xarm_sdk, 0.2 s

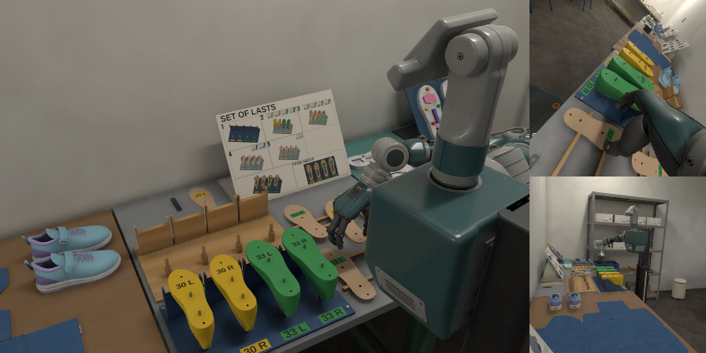R 339 -95 121, -2 -1 -100, 12 99 -1, 67, tips 15 6 124, 23 88 125, 6 88 125, -10 40 66, -21 39 60. Base. Camera -307 582 880, 71 -46 -53, -56 -83 -3
arm.set_servo_cartesian([339.4, -94.8, 120.7, -179.4, -1.0, 172.8])
arm.set_gripper_position(590)
arm.move_thumb(14.9, 6.3, 124.1)
arm.move_index(23.4, 87.8, 125.5)
arm.move_middle(6.4, 88.0, 125.1)
arm.move_ring(-9.9, 40.4, 66.2)
arm.move_little(-21.5, 39.3, 59.5)
base.move(0.0, 0.0, 0.0)

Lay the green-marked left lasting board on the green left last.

arm.set_servo_cartesian([335.0, -91.3, 77.3, -179.9, -0.6, 172.8])
arm.set_gripper_position(596)
arm.move_thumb(14.9, 5.9, 124.1)
arm.move_index(23.4, 88.1, 125.5)
arm.move_middle(6.3, 88.3, 125.1)
arm.move_little(-20.9, 39.3, 59.0)
